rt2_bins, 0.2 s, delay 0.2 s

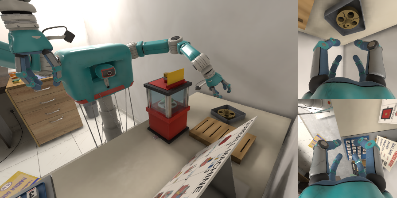R 433 -326 382, -1 0 -100, 54 -84 0, 43, tips 0 -28 123, 28 0 123, 0 28 123, -28 0 123. L 665 378 160, 46 42 -78, -89 16 -43, 48, tips 0 31 123, 31 0 123, 0 -30 123, -30 0 123. Base. Camera 885 -364 484, -66 60 -45, 69 72 -7

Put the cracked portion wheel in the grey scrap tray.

0 128 128 128 128 128 128 168 128 128 128 128 128 128 128 128 128 128 128 128 128 128 128 127 127 128 157 128 128 128 128 128 128 128 128 128 128 128 128 128 128 128
